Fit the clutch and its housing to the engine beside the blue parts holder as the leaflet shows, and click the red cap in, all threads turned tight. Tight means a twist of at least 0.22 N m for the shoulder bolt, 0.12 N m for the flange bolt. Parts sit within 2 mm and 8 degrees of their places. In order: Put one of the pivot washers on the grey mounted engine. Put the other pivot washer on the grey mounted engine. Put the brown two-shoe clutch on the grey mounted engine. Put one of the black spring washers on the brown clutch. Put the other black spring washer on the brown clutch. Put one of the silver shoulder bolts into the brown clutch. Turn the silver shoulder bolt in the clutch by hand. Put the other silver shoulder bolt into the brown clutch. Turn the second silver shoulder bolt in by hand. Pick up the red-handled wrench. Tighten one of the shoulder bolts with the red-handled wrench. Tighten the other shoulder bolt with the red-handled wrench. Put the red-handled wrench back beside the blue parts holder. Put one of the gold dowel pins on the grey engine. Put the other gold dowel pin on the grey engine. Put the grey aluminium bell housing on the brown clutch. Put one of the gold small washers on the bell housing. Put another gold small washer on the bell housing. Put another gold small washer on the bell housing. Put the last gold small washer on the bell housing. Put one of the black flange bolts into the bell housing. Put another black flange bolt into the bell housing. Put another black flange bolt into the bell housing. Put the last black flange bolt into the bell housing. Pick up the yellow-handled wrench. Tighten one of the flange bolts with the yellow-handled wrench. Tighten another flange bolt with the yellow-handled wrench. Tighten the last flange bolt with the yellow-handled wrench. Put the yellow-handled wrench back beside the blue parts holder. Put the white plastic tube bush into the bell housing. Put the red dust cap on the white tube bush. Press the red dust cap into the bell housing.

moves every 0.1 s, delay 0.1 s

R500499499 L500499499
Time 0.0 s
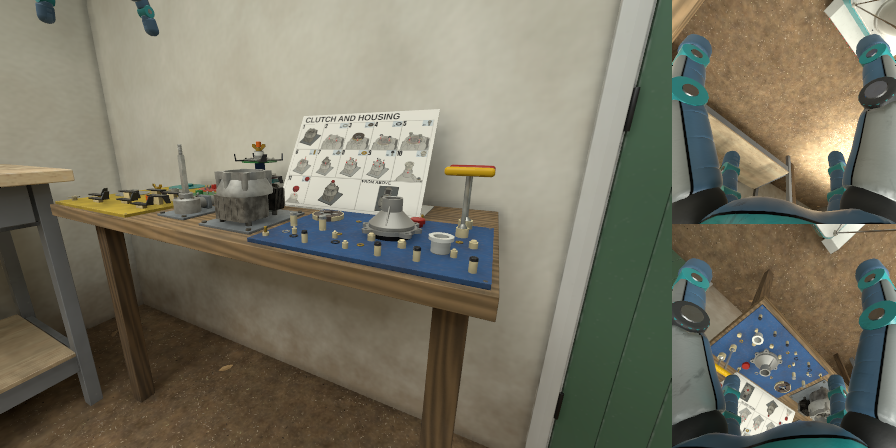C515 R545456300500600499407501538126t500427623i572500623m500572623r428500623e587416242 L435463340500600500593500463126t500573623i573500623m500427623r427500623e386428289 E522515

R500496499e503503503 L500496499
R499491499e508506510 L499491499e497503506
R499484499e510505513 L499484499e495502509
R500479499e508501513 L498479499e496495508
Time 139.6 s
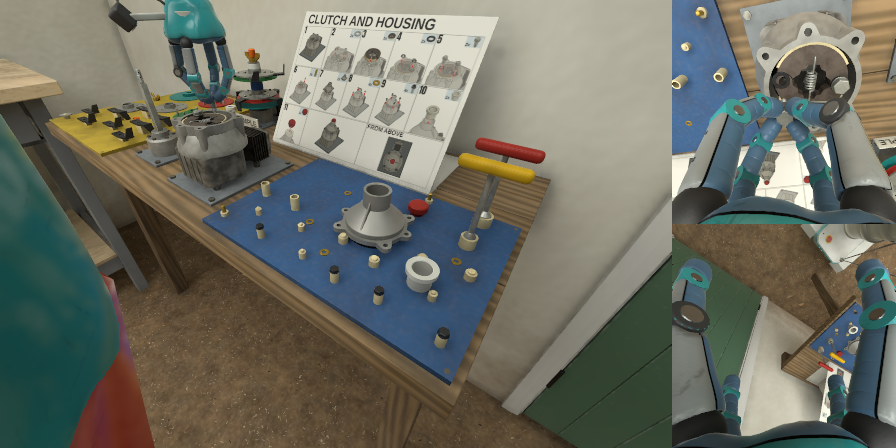C537 R600452233500600499432500573126t500427623i572500623m500572623r428500623e606425166 L450536375500600500400500503010t500511623i511500622m500488623r488500623e400454330 E547537

Lm498516491
Lm498516491
Lm498516491
Lm498516491
L499499499500499500500m498516491
L499500498500498500500m498516491
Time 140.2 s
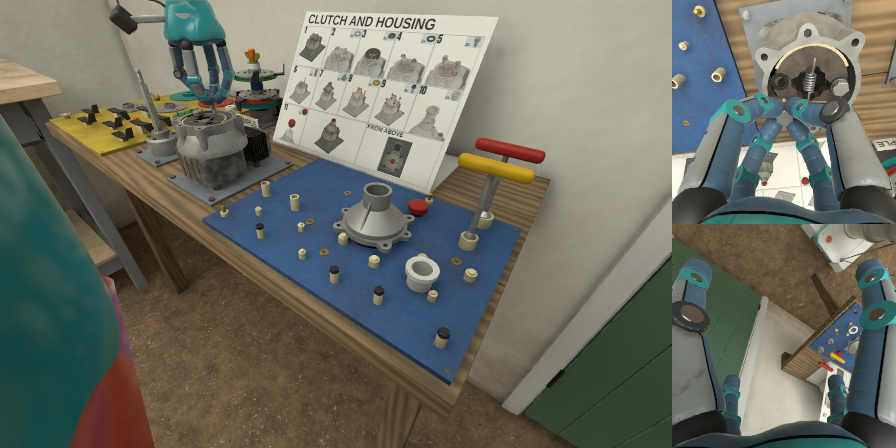C537 R600452233500600499432500573126t500427623i572500623m500572623r428500623e606425166 L449537375500600500400500502010t500511623i511500622m500488623r488500623e400454330 E547537

L497501496500497500500m498516491
L496501495500496500500m498516491
L496501494500496500500m498516491
L497502495500496500500m498516491
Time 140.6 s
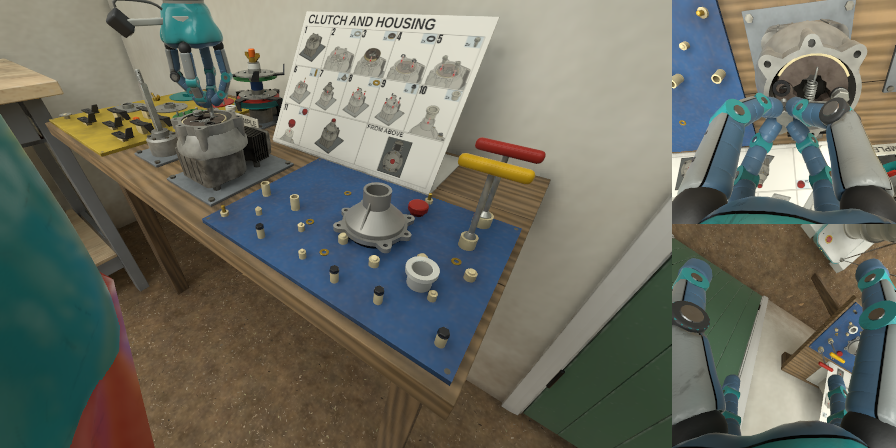C537 R600452233500600499432500573126t500427623i572500623m500572623r428500623e606425166 L448537374500600500400500497010t500511623i511500622m500488623r488500623e399453329 E547537

L497502496500496500500m498516491
L498502497500497500500m498516491
L499501498m498516491
L499501499m498516491
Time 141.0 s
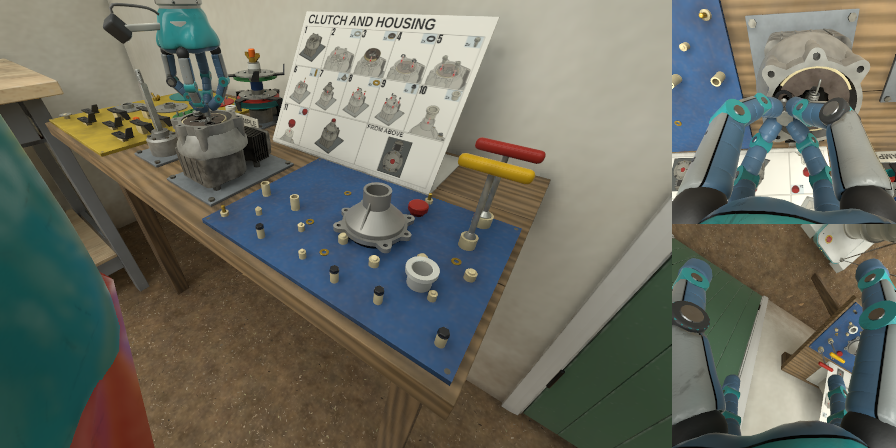C537 R600452233500600499432500573126t500427623i572500623m500572623r428500623e606425166 L447539372500600500400500492010t500511623i511500622m500488623r488500623e399453328 E547537

L499501500i487501493m498516491r516501491
L499502500i487501493m498516491r516501491
Li487501493m498516491r516501491
L499499501i487501493m498516491r516501491
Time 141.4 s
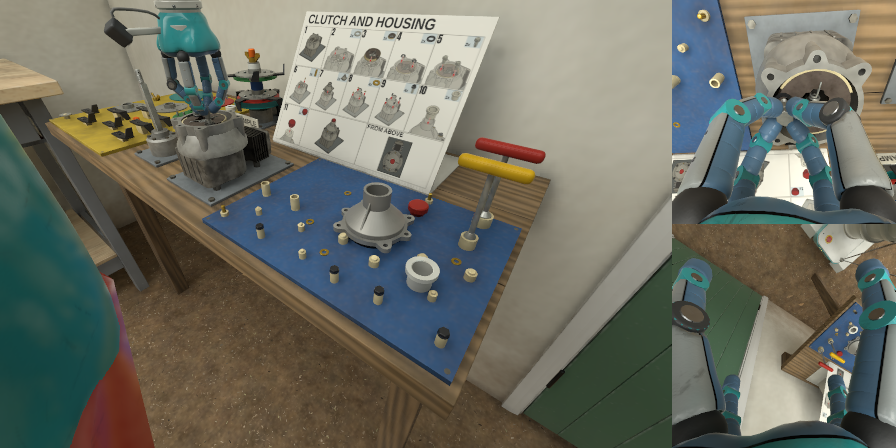C537 R600452233500600499432500573126t500427623i572500623m500572623r428500623e606425166 L447540372500600500400500492010t500511623i511500623m500488623r488500623e399453329 E547537

L499499502i487501493m498516491r516501491
Li487501493m498516491r516501491
L500500501i487501493m498516491r516501491
L500501501i487501493m498516491r516501491
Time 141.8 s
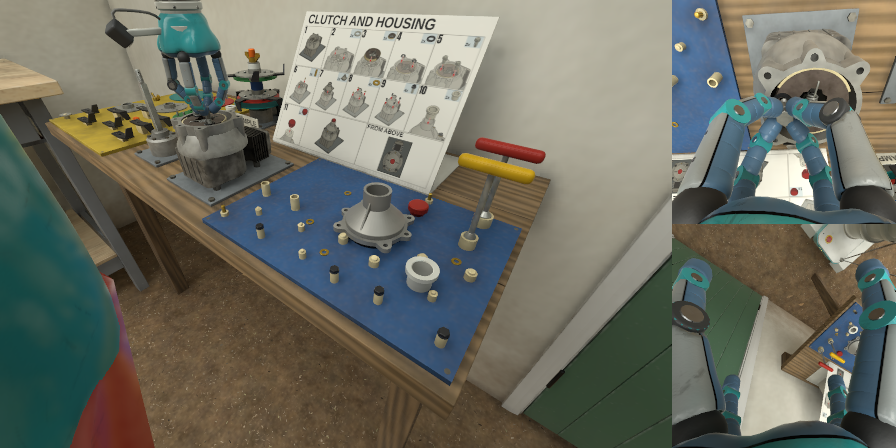C537 R600452233500600499432500573126t500427623i572500623m500572623r428500623e606425166 L447540373500600500400500492010t500511623i511500623m500488623r488500623e399453329 E547537

L499501500i487501493m498516491r516501491
L499501499t499488493i487501493m498516491r516501491
Lt499488493i487501493m498516491r516501491
Lt499488493i487501493m498516491r516501491
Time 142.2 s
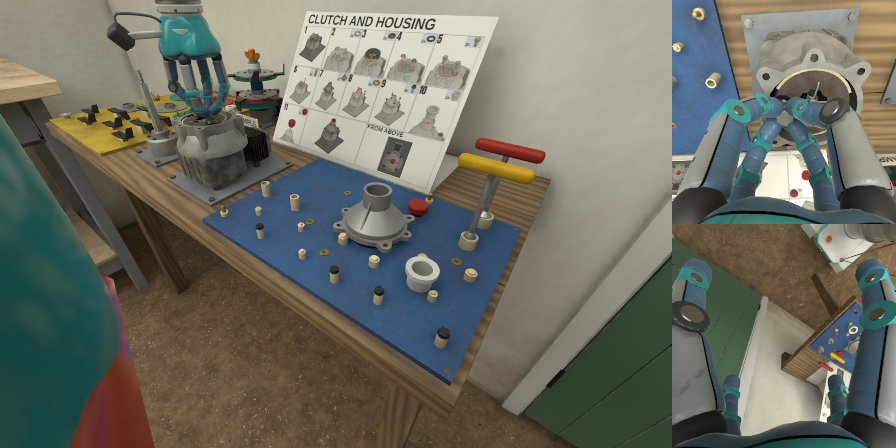C537 R600452233500600499432500573126t500427623i572500623m500572623r428500623e606425166 L447541373500600500400500492010t500511623i511500623m500488623r488500623e399454329 E547537

Lt499488493i487501493m498516491r516501491
Li487501493m498516491r516501491
Li487501493m498516491r516501491
L500499499i487501493m498516491r516501490
L500500499i487501493m498516491r516501490
L500501500i487501493m498516491r516501491
L500501500i487501493m498516491r516501491
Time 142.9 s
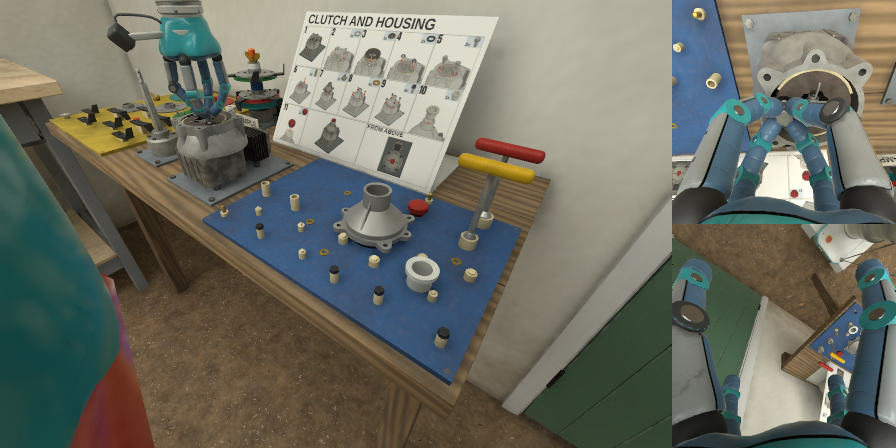C537 R600452233500600499432500573126t500427623i572500623m500572623r428500623e606425166 L447541373500600500400500492010t500511623i511500623m500488623r488500622e399454329 E547537

L499501500t499488493i487501493m498516491r516501491
L499501499t499488493i487501493m498516491r516501491
Lt499488493i487501493m498516491r516501491
Lt499488493i487501493m498516491r516501491
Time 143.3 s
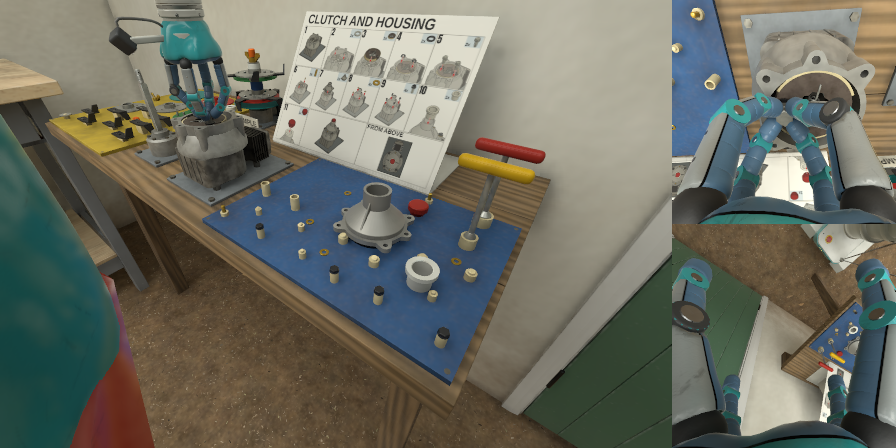C537 R600452233500600499432500573126t500427623i572500623m500572623r428500623e606425166 L447542373500600500400500492010t500511623i511500623m500488623r488500622e399454330 E547537

Lt499488493i487501493m498516491r516501491
Lt499488493i487501493m498516491r516501491
Lt499488493i487501493m498516491r516501491
L500499500t499488493i487501493m498516491r516501491
L500499501t499488493i487501493m498516491r516501491
L501498501t499488493i487501493m497516491r516501491
L501498501t499488493i487501493m497516491r516501491
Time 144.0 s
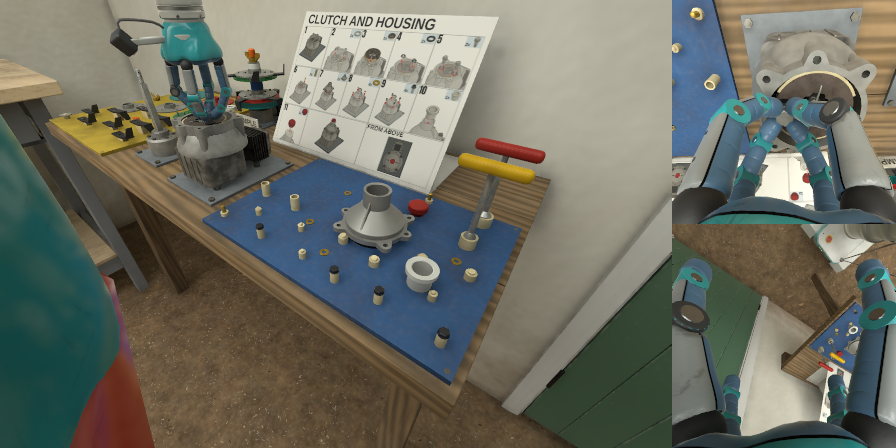C537 R600452233500600499432500573126t500427623i572500623m500572623r428500623e606425166 L447542373500600500400500492010t500511623i511500623m500488623r488500622e399455330 E547537

L501499501t499488493i487501493m497516491r516501491
L502499502t499488493i487501493m497516491r516501491
Lt499488493i487501493m497516491r516501491
L502499501t499488493i487501493m497516491r516501491
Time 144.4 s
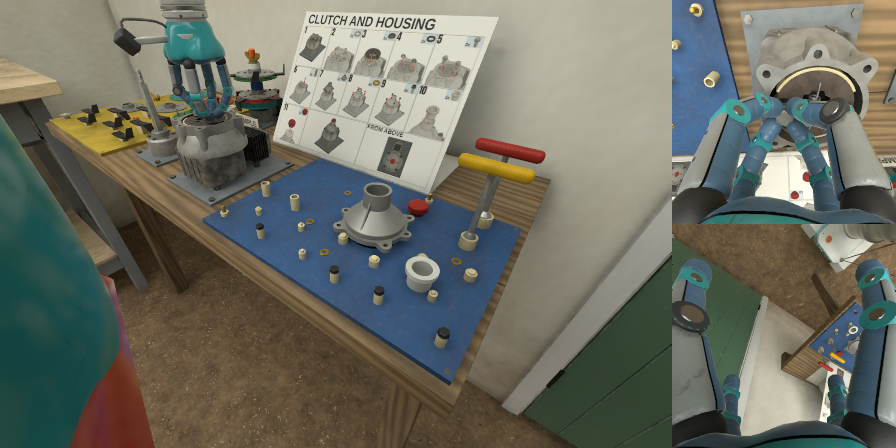C537 R600452233500600499432500573126t500427623i572500623m500572623r428500623e606425166 L448542374500600500400500492010t500511623i511500623m500488623r488500622e400455330 E547537

L501499501t499488493i487501493m497516491r516501491
L501499502t499488493i487501493m497516491r516501491
L501499501t499488493i487501493m497516491r516501491
L501499501t499488493i487501493m497516491r516501491
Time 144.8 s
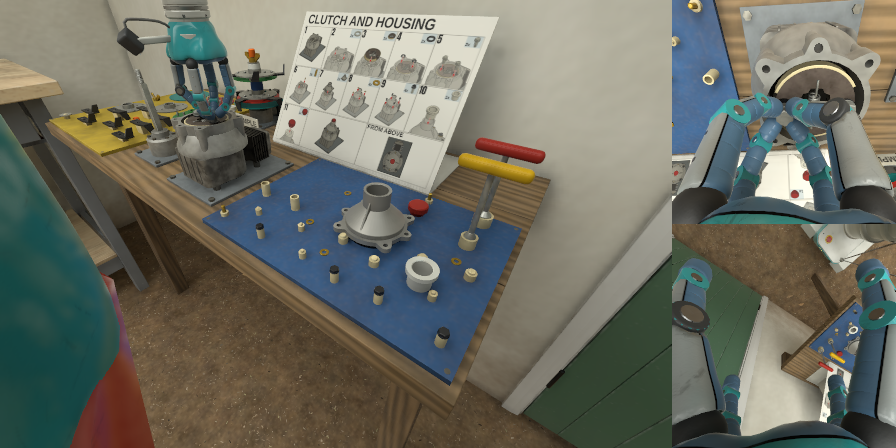C537 R600452233500600499432500573126t500427623i572500623m500572623r428500623e606425166 L449542375500600500400500492010t500511623i511500623m500488623r488500622e400456331 E547537

L501498501t499488493i487501493m497516491r516501491
Lt499488493i487501493m497516491r516501491
Lt499488493i487501493m497516491r516501491
Lt499488493i487501493m497516491r516501491
